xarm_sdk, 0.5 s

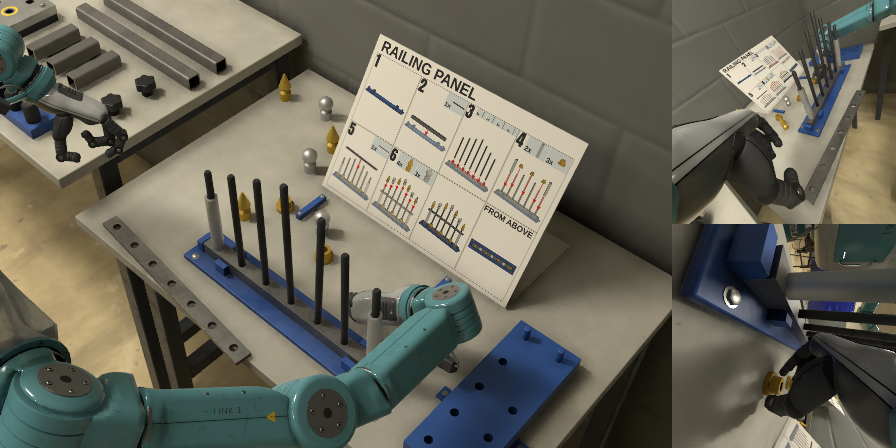R 635 -220 20, 55 48 -68, -66 75 0, 22, tips 15 21 124, 15 72 126, 6 44 75. L 457 237 171, -15 -21 -97, -82 58 0, 23, tips 17 -20 106, 16 -74 108, 6 -43 74. Base. Camera -44 -760 1117, 51 47 -73, 67 -74 0
right.set_servo_cartesian([634.8, -220.0, 20.3, -180.0, 46.8, -138.4])
right.set_gripper_position(191)
right.move_thumb(15.0, 21.5, 124.3)
right.move_index(15.1, 72.2, 125.5)
right.move_middle(5.8, 43.8, 74.7)
left.set_servo_cartesian([456.9, 237.5, 170.8, -179.9, -14.9, -125.4])
left.set_gripper_position(207)
left.move_thumb(16.6, -20.1, 106.5)
left.move_index(16.4, -73.7, 107.8)
left.move_middle(6.0, -43.3, 74.0)
base.move(0.0, 0.0, 0.0)

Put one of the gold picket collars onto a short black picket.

right.set_servo_cartesian([634.9, -220.2, 20.3, -180.0, 46.7, -138.5])
right.set_gripper_position(75)
right.move_thumb(15.2, 30.2, 124.3)
right.move_index(15.3, 62.3, 125.6)
right.move_middle(5.7, 43.7, 74.7)
left.set_servo_cartesian([456.9, 237.5, 170.7, -180.0, -14.9, -125.4])
left.set_gripper_position(206)
left.move_thumb(16.8, -19.6, 106.5)
left.move_index(16.4, -74.2, 108.6)
left.move_middle(6.0, -43.3, 74.1)
base.move(0.1, -0.1, 0.0)
